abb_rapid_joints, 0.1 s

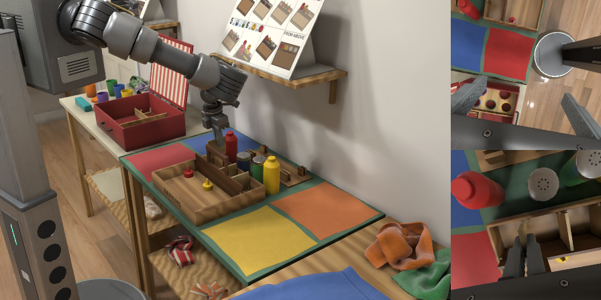R joints 52 40 -71 95 -81 -36 154, 488 -295 137, 14 -4 -99, -29 -96 0, 5. L joints 128 8 -110 124 -46 22 -78, 371 16 475, -5 -17 -98, -95 30 0, 110. Torso joints 921. Base. Camera -640 -1296 842, 68 59 -44, 64 -77 -3
T_ROB_R: MoveAbsJ [51.8,39.6,-70.9,95.2,-81.3,-36.5,154.2], vmax, fine, tool0;
T_ROB_R: g_MoveTo 5.2;
T_ROB_L: MoveAbsJ [128.5,8.5,-110.4,124.0,-46.1,22.2,-77.6], vmax, fine, tool0;
T_ROB_L: g_MoveTo 110.0;
Set_torso [920.6];
Set_base [0.0,0.0,0.0];

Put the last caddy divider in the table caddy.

T_ROB_R: MoveAbsJ [51.3,39.6,-71.3,94.6,-79.9,-36.7,152.7], vmax, fine, tool0;
T_ROB_R: g_MoveTo 0.2;
